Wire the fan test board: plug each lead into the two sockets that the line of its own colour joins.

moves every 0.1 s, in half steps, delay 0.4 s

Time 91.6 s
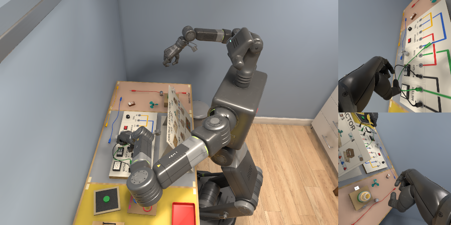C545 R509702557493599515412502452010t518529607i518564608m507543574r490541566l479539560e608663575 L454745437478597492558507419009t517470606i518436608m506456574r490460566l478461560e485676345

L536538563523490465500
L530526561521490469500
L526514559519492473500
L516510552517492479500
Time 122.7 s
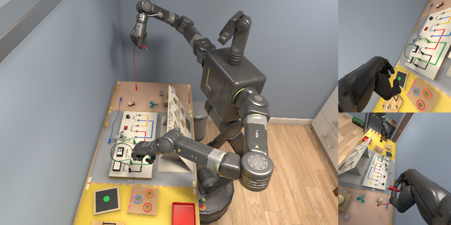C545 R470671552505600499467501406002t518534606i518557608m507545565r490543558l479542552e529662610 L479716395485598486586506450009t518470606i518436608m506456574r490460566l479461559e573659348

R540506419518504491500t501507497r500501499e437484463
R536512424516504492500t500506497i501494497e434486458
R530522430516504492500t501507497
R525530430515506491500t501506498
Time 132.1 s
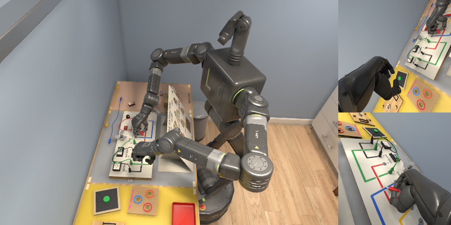C545 R468772477511598484417500444002t517534607i518556609m507545564r490543557l478541552e494700573 L479716394485598486586506450009t518470606i518436608m506456574r490460566l479461559e573659348

R500500500
hold
hold
Rt501504499i501496498
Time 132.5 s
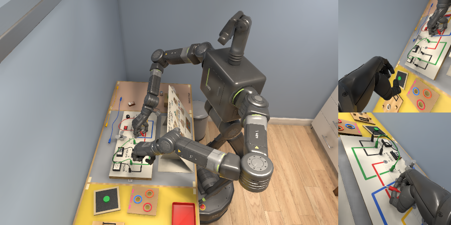C545 R468773477511598484417500444002t517534607i518556609m507545564r490543557l478541552e494700573 L479717394485598486586506450009t518470606i518436608m506456574r490460566l479461559e573659348

Rt500501499i500499499
Rt500499500i500501500
Ri500501500
Rt500497500i500502500
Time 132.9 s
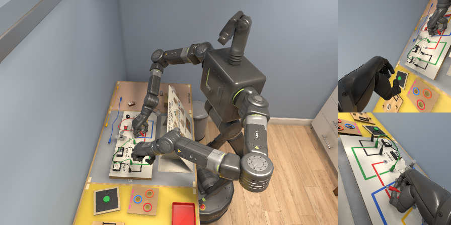C545 R468773477511598484417500444002t517534607i518556609m507545564r490543557l478541552e494700573 L479716394485598486586506450009t518470606i518436608m506456574r490460566l479461559e573659348

Rt500497501i500502500
Rt500494500i499507499m500500502r500499501l500499501
Rt500496500m500499505r500498503l501498503
Rt500499499i499504499m499500506r500498504l500499502
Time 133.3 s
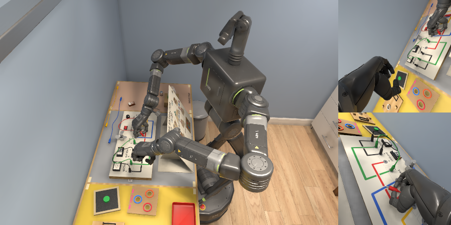C545 R468773477511598484417500444004t517532607i518558609m507545564r490543557l478541552e494700573 L479716394485598486586506450009t518470606i518436608m506456574r490460566l479461559e573659348

Rt500502500i500501500m499500506r500497504l501498503
R503498501497500499500m500500505r500499505l501499505
R503498501489500493500m500500502r500500504
R501498502477500486500m500500502r500501503
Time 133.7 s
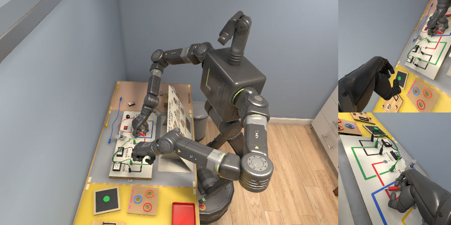C545 R468773477511598484417500444012t517527607i518564608m507544568r490541560l478540554e494700573 L479716394485598486586506450009t518470606i518436608m506456574r490460566l479461559e573659348

R499498503472500482500m500500502
R499500503472500482500r500500501l500500501
R501500502472500482500r500500501
R503500501473502483500
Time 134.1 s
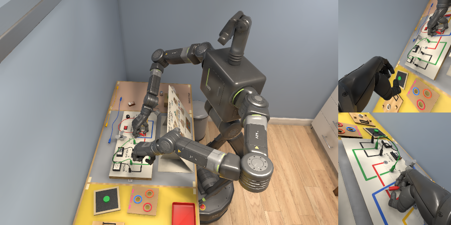C545 R469773477516596476417500444010t517530607i518564608m506544572r490540565l479539559e495700575 L479717394485598487586506450009t518470606i518436608m506456574r490460566l479461559e573659348

R500498500482502490500
hold
hold
hold
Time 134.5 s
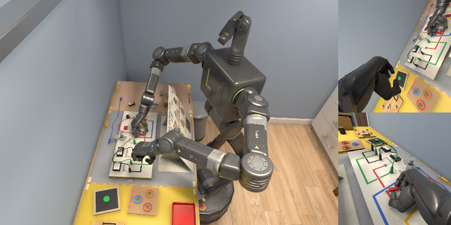C545 R469773476528586457417500445010t517530607i518565608m506544574r490540566l479539559e496698578 L479716394485598486586506450009t518470606i518436608m506456574r490460566l479461559e573659348

hold
hold
hold
hold
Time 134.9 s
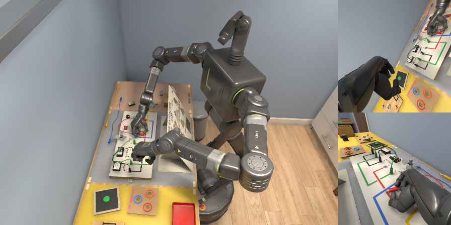C545 R469773476529584455417500445010t517530607i518565608m506544574r490540566l479539560e496698578 L479716394485598486586506450009t518470606i518436608m506456574r490460566l479461559e573659348

hold
hold
hold
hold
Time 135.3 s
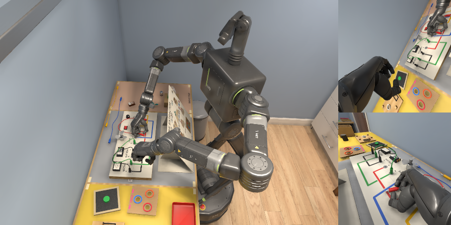C545 R469773476529584455416500445010t517530607i518565608m506544574r490540566l479539560e496698578 L479716394485598486586506450009t518470606i518436608m506456574r490460566l479461559e573659348

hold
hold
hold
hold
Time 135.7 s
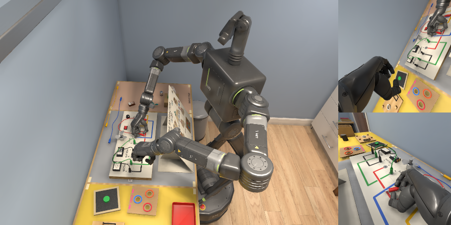C545 R469773476529584455417500445010t517530607i518565608m506544574r490540566l479539560e496698578 L479716394485598486586506450009t518470606i518436608m506456574r490460566l479461559e573659348

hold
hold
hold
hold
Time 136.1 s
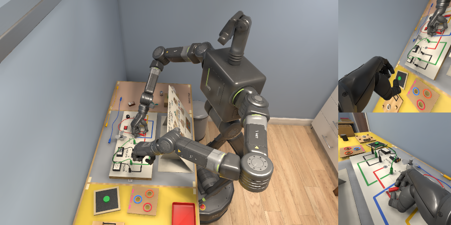C545 R469773476529584455417500445010t517530607i518565608m506544574r490540566l479539560e496698578 L479716394485598486586506450009t518470606i518436608m506456574r490460566l479461559e573659348

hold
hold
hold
Re509512504
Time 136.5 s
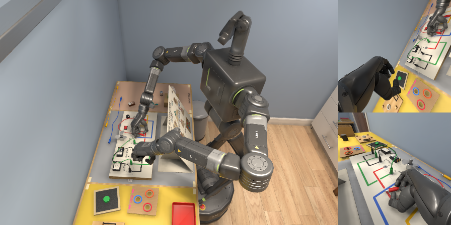C545 R469773476529584455417500445010t517530607i518565608m506544574r490540566l479539560e496698578 L479716394485598486586506450009t518470606i518436608m506456574r490460566l479461559e573659348

Re519524507
Re523528507
Re525528506
Re521526504
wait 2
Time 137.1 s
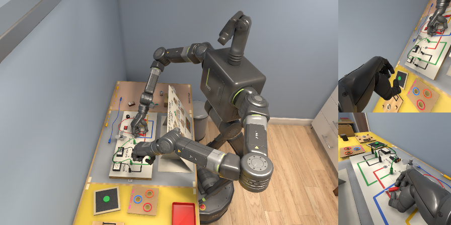C545 R469773476529584455416500445010t517530607i518564608m506544574r490540566l479539560e499701579 L479717394485598486586506450009t518470606i518436608m506456574r490460566l479461559e573659348

hold
R501498502
hold
R503498501500492500500
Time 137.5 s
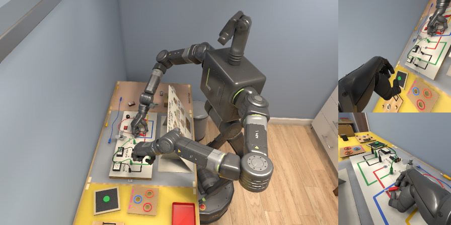C545 R469773476530584455417500445010t517530607i518565608m506544574r490540566l479539560e502705579 L479717394485598486586506450009t518470606i518436608m506456574r490460566l479461559e573659348

R502496499499480498500
R499496498502472499500e458456481
R496498500503470501500
R497498499501468502500
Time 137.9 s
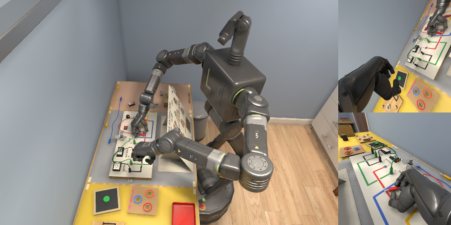C545 R469773476530584455417500444010t517530607i518565608m506544574r490540566l479539560e501704579 L479716394485598486586506450009t518470606i518436608m506456574r490460566l479461559e573659348

R501498497500466500500
R502498496500466500500
R502498496498466501500
R501498497499472503500
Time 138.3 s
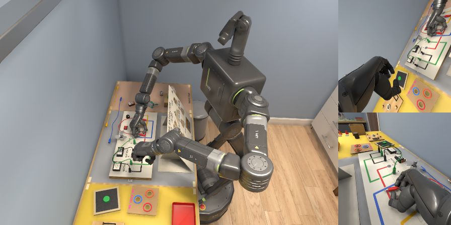C545 R469773476538585463430501429010t517530607i518565608m506544574r490540566l479539560e494698575 L479717394485598486586506450009t518470606i518436608m506456574r490460566l479461559e573659348

R502498499500484500500
hold
hold
R507500500499500503500
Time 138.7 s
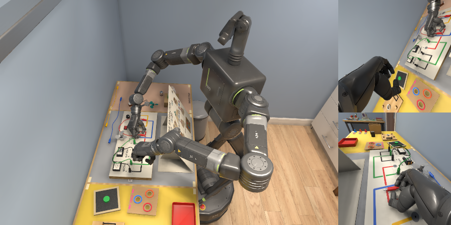C545 R469773476546584473449500414010t517530607i518565608m506544574r490540566l479539560e494702571 L479716394485598486586506450009t518470606i518436608m506456574r490460566l479461559e573659348

R512502500
R511500498
hold
R503500501
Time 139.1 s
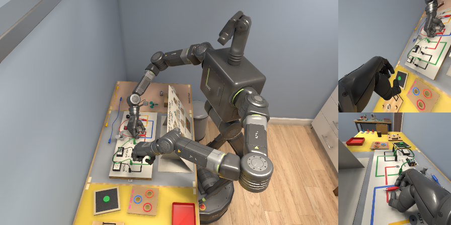C545 R469773476547585475453500412010t517530607i518565608m506544574r490540566l479539560e494702570 L479717394485598486586506450009t518470606i518436608m506456574r490460566l479461559e573659348

hold
Rt500499500
hold
hold
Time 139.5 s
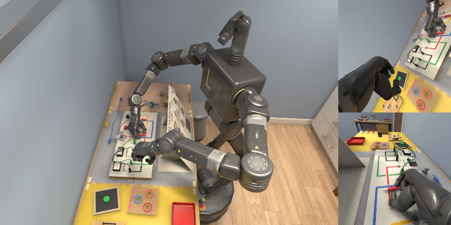C545 R470773475546585475453500412009t517530606i518565608m506544574r490540566l479539560e494702571 L479716394485598486586506450009t518470606i518436608m506456574r490460566l479461559e573659348

R507498500500492500500t500497501i499501500
R513498502502482499500
R518498503502476499500
R521498504500472500500i500501500e491500485
R520498502500472500500t500499500
R517496501500472500500
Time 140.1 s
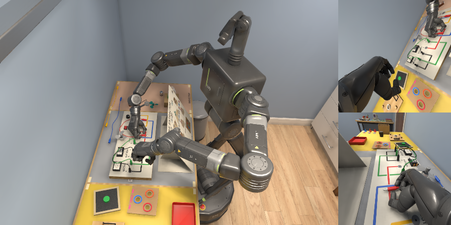C545 R471773476548585478458500409011t517528606i517565608m506544574r490540566l479539560e494703570 L479716394485598486586506450009t518470606i518436608m506456574r490460566l479461559e573659348

R513486502500472500500
R507476500500472500500t500501500
R510472501500478500500
R513474502500484500500
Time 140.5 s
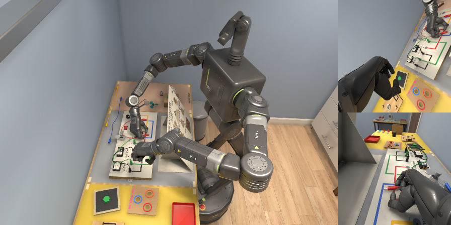C545 R475773476552585489478501402013t517527607i517566608m506544574r490540566l479539560e492703566 L479717394485598486586506450009t518470606i518436608m506456574r490460566l479461559e573659348

R508482502
hold
R501498502500500500500
hold
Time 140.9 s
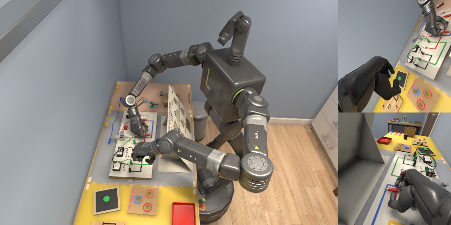C545 R477768477553585497494500400012t518528607i517566608m506544574r490540566l479539560e490702563 L479717394485598486586506450009t518470606i518436608m506456574r490460566l479461559e573659348

hold
R501510494499486498500
R502520487498476497500
R502520487498482497500
R501516497
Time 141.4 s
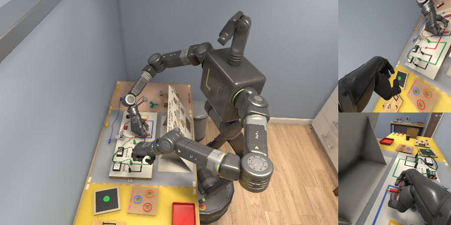C545 R477768477553585498495501400012t518528607i517566608m506544574r490540566l479539560e490701563 L479716394485598486586506450009t518470606i518436608m506456574r490460566l479461559e573659348

R502514503
R502510503
R501504502
hold
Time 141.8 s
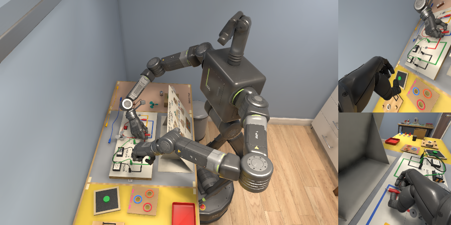C545 R477772475555584503507499400012t518528607i517566608m506544574r490540566l479539560e488705556 L479717394485598487586506450009t518470606i518436608m506456574r490460566l479461559e573659348

hold
Rt500505500i501495500
hold
Ri500495500
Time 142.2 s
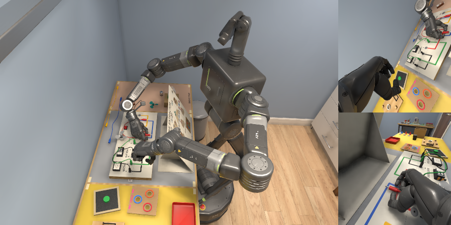C545 R478773475554584503507499400012t518528607i517566608m506544574r490540566l479539560e489705555 L479716394485598486586506450009t518470606i518436608m506456574r490460566l479461559e573659348

R503502501t499502500i500495500
Rt499501500i500495500
Rt499501500i500495500
Rt499503500i500497500
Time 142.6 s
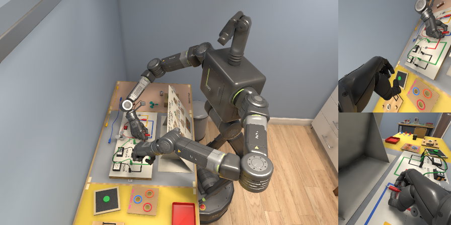C545 R477773475554584503507499400006t518532607i518561608m506544574r490540566l479539560e489705555 L479717394485598486586506450009t518470606i518436608m506456574r490460566l479461559e573659348

Rt499501499i500498499
Rt500505497i501495497m500500497r500500498l500501498
Rt500508496i501492496r500500497l501500497
R501500502m500500497l501501497
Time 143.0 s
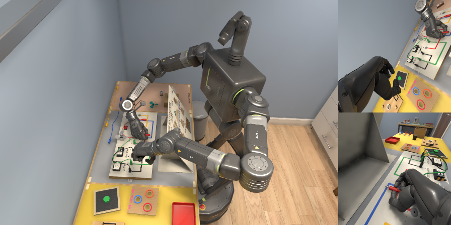C545 R477773475554584503507499400003t518533607i518557608m506544574r490540566l479539560e489706555 L479716394485598486586506450009t518470606i518436608m506456574r490460566l479461559e573659348

Ri501492496m500500497r500500497l501501497
Rm500500497r500500497
Rm500500497l500500498
Rm500500497r500500497l500500498
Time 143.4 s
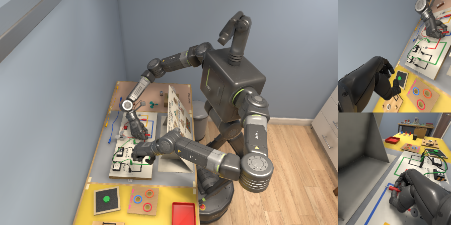C545 R477773475554584503507499400001t518534606i519556608m507544571r490540564l479539557e489706555 L479717394485598487586506450009t518470606i518436608m506456574r490460566l479461559e573659348

R499488503500506500500
R496470505501518502500m500500497r500501497l500501498
R493456507500528504500t500505498i501494497m500500497l500501498
R488450507500534504500t501503499i501496498r500501498
